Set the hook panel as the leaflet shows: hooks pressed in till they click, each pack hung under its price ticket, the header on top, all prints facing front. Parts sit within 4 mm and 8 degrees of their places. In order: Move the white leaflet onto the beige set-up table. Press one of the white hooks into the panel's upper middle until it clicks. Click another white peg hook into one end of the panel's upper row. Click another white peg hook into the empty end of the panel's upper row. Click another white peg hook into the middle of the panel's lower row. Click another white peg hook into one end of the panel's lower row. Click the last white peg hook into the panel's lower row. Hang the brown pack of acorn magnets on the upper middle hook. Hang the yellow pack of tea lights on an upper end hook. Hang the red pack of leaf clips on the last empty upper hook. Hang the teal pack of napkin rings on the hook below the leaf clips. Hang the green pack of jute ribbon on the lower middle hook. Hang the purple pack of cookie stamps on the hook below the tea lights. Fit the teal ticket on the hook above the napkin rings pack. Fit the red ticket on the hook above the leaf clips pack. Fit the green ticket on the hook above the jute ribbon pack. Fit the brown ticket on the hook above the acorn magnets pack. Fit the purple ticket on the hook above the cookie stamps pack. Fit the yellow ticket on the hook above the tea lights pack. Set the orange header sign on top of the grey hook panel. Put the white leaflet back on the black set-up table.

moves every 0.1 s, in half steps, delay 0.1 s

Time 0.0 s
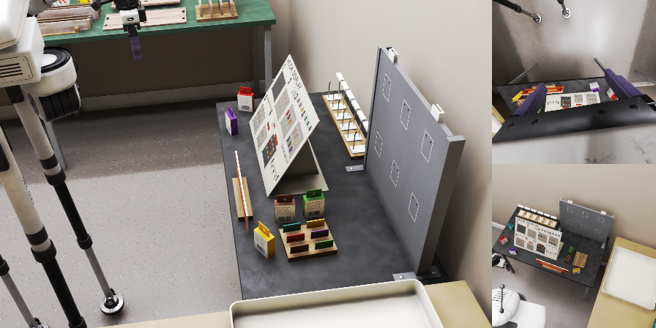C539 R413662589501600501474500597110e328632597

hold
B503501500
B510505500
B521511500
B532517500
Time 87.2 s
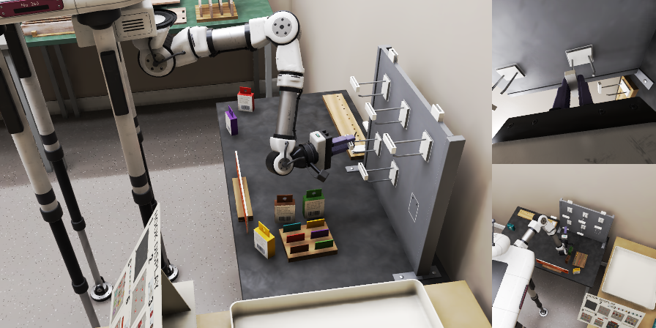C539 R569718544593499538501600500015e520644573

hold
hold
hold
hold
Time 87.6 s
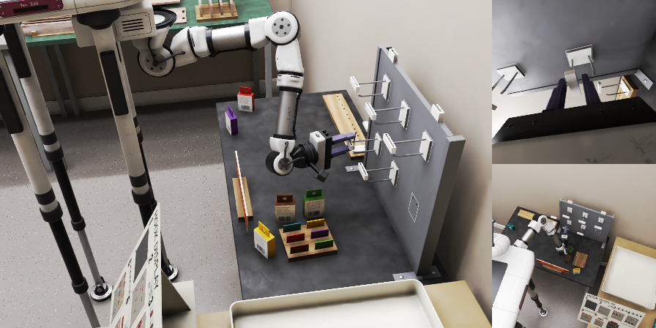C539 R569718544593499538501600500038e520644573

R498500499
R489500496
R475500492
R464500488497498501500
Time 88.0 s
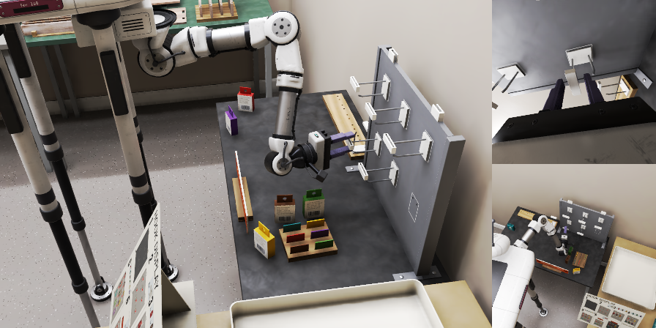C539 R567718544593499538501600500038e520645572

R460498489496496501500e499500485
R465494497487490500500e496490480
R474492508481484500500e495482484
R478488516475478500500e494480492
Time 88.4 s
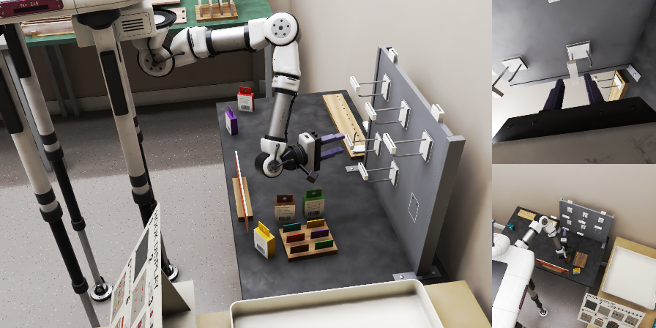C539 R560717543590503543501600492038e519643569

R475488519471476499500e494478498
R473488518468474500500e496482507
R472488520468474500500e497480516
R471488518468472500500e499484523
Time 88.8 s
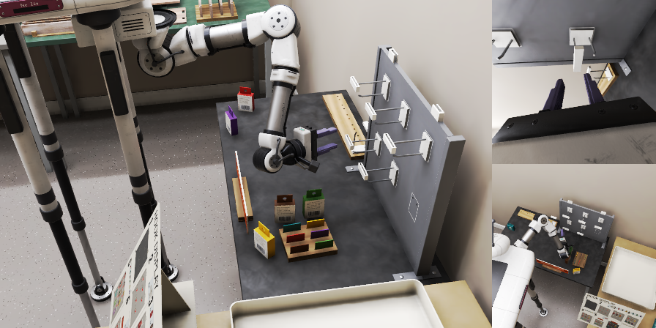C539 R555715546582513556504596471038e519638571

R471490518468472500500e498486525
R471490518468474500500e499488535
R473490518468474500500e498488537
R471488518468474500500
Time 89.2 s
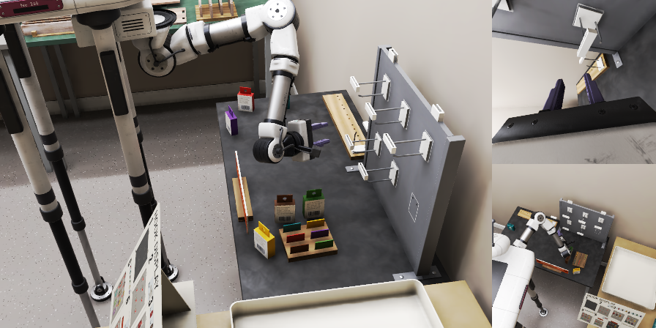C539 R549713550570527566511587452038e518636577

R472490516468474500500e494478532
R473490516470472501500e489468526
R474490515470472501500e489472526
R475492513470472503500
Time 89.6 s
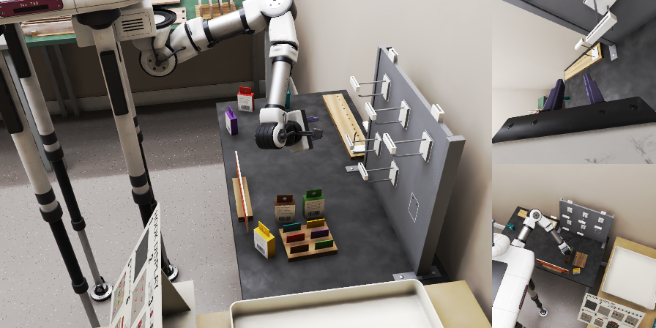C539 R543710553557542570522575437038e517631583

R477494513468474502500
R479494512468472502500
R479494512470472503500
R482494511472472503500
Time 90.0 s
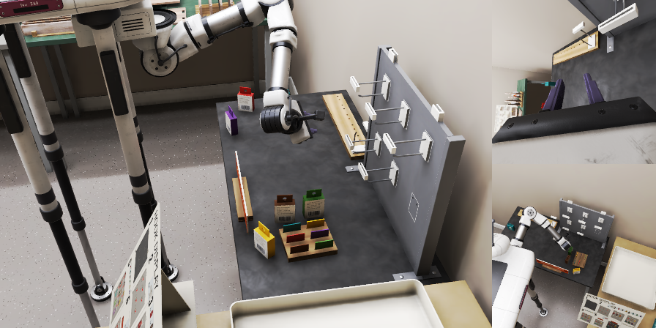C539 R538709556543559568534560427038e515629594

R482494511470472503500
R484496509470472503500
R484496509470472503500
R485496508472472503500
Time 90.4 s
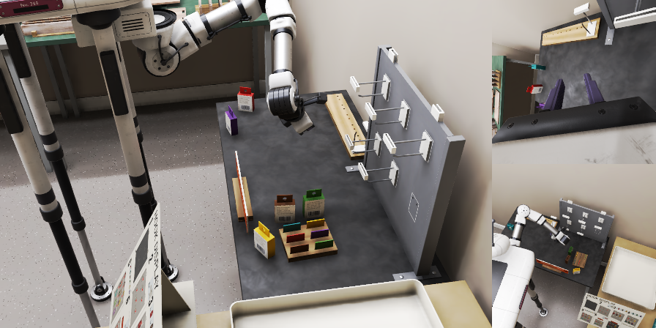C539 R535708558529573561547545424038e512629604

R487496506471472505500
R489498507471472505500
R490498505469472504500
R492498506471472505500
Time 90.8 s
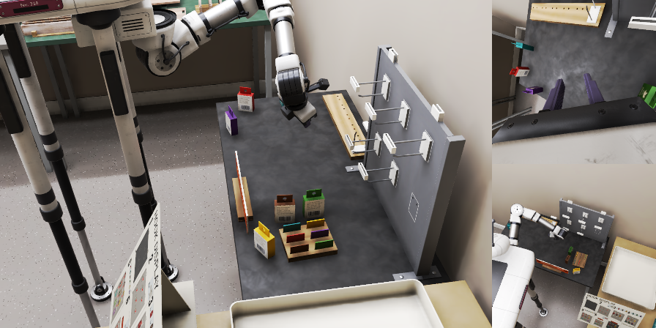C539 R533707559516586549561530427038e508631615

R492498504471474505500
R495498503473474506500
R497498503475476504500
R499498504482482504500
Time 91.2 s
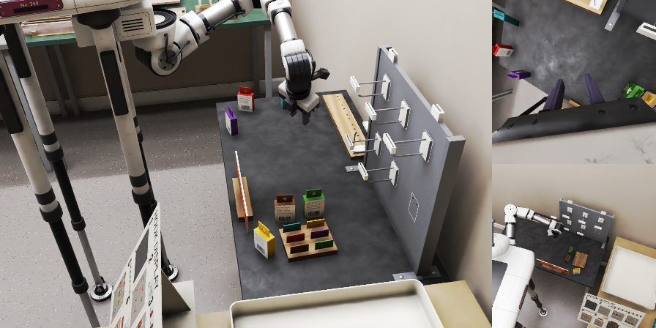C539 R532707560505594534573519434038e504634625

R497500501487488502500
hold
R500500500
hold
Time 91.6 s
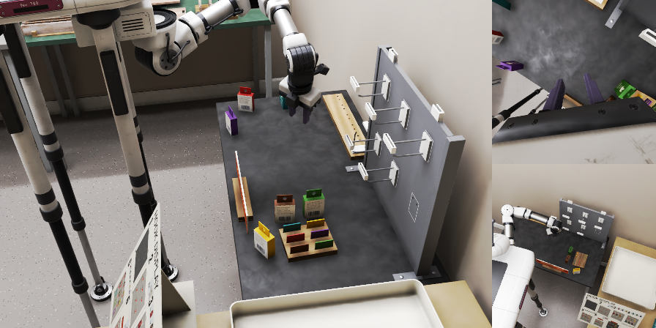C539 R531707560503596528576516437038e503635628

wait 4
R501500503499500502500
hold
hold
hold
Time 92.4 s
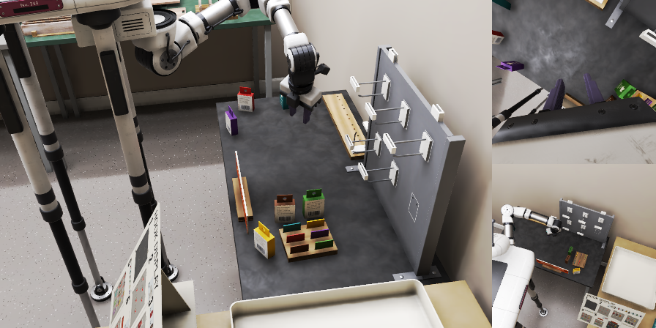C539 R532707560502596528576517437038e503635628

R500500500498498499500
R500500500493492502500
R500500500484486503500
R499500502478480503500
R501500503475476504500
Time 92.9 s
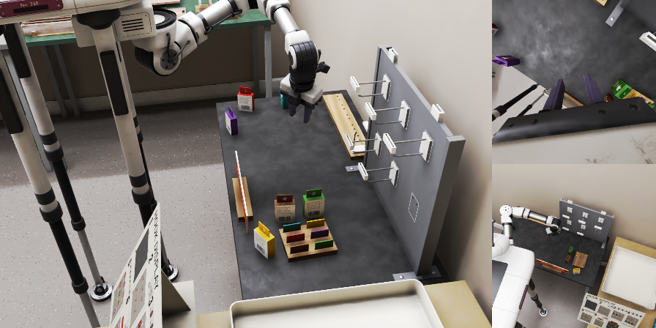C539 R532707560499598519581512443038e500638633

R503500503473472506500
R506500502470472507500e469540549
R505500504471472505500
R508502503471472505500
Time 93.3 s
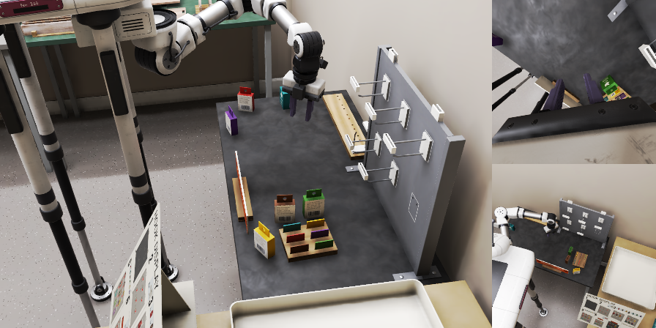C539 R532706561493600498590506458038e494645642

R509502503471472505500
R511502504471472505500
R513502504472470503500
R515504505472470503500
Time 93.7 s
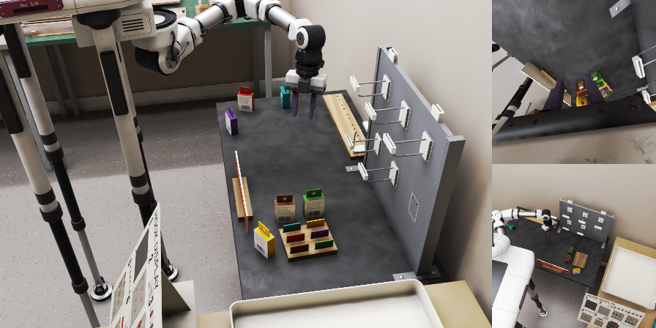C539 R535707562493597477597502476038e487652649

R515504505470472503500
R517506506470472503500e460556531
R519506506472470503500e460558527
R521506507472470503500e461552523
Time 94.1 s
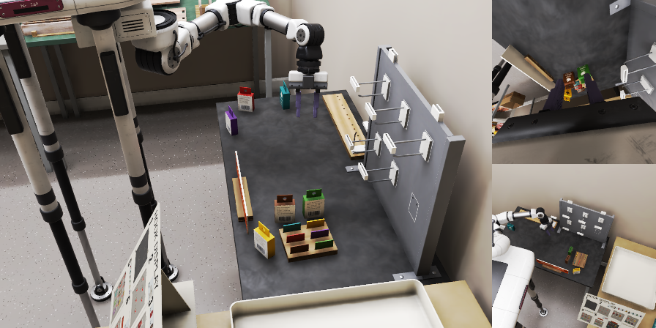C539 R538708563497590456600501496038e479663655

R521504507472470501500e457548522
R522508509472472501500
R526506511472470501500
R526510511472470503500
